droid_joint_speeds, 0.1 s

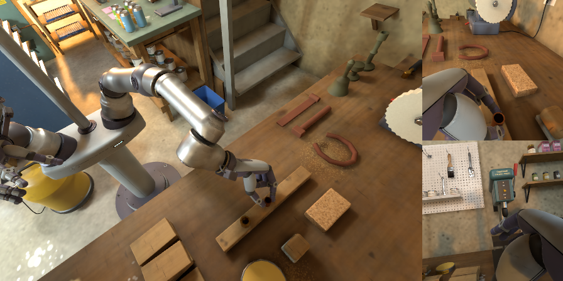R joints -45 4 146 41 -58 4, 424 -68 219, 66 56 -50, 74 -40 54, 106, tips 16 -12 136, 28 115 137, 5 116 138, -18 116 134. L joints 3 57 37 122 -54 -64, 784 354 55, 62 -11 -78, -3 -99 11, 0, tips 16 -35 136, 24 -64 138, 6 -32 79, -11 -28 70. Camera 888 171 611, -53 27 -80, 60 79 -12

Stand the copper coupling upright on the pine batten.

[0.00, 0.00, 0.00, 0.00, 0.00, 0.00, 0.00, 0.000, 0.000, 0.000, 0.000, 0.000, 0.000, 0.000, 0.000, 0.000, 0.000, 0.000, 0.000, 0.00, 0.02, 0.00, -0.01, 0.01, 0.01, 1.00, -0.002, 0.047, 0.007, 0.005, -0.035, 0.012, 0.000, 0.000, 0.000, 0.000, 0.000, 0.000]
